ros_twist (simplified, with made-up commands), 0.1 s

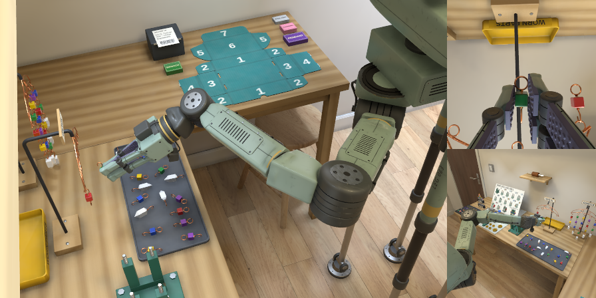R 868 -64 209, 90 1 -44, 0 100 4, 13. Base. Camera 813 714 983, -19 -68 -71, -95 30 -4

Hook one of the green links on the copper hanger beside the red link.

twist: {linear: {x: 0.034, y: 0.089, z: 0.065}, angular: {x: -0.04, y: -0.63, z: 0.03}}
gripper: {position: 0.009}
cmd_vel: {linear: {x: 0.000, y: 0.000}, angular: {z: 0.00}}
